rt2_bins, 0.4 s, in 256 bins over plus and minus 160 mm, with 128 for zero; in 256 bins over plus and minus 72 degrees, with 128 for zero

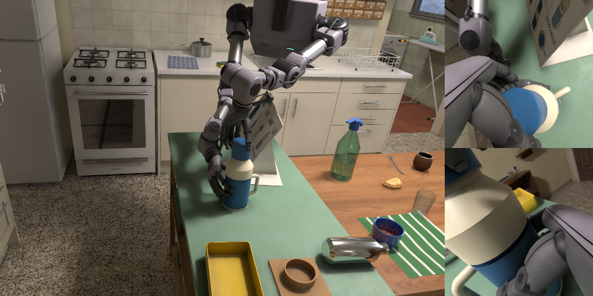R 638 100 899, 0 90 -43, 100 0 0, 86, tips 15 -1 125, 25 101 125, 5 98 126, -15 98 123, -38 93 107. L 637 103 1055, 26 32 -91, 57 71 41, 82, tips 15 2 124, 25 -96 125, 5 -96 125, -15 -95 122, -38 -93 108. Base. Camera 1598 484 1582, -80 -38 -46, -46 88 8

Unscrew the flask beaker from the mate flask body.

0 128 128 128 128 128 128 66 128 128 128 129 128 128 128 128 128 127 129 128 128 128 128 127 128 128 128 129 85 68 128 123 128 127 133 128 128 132 128 129 135 128 129 133 130 128 128 128
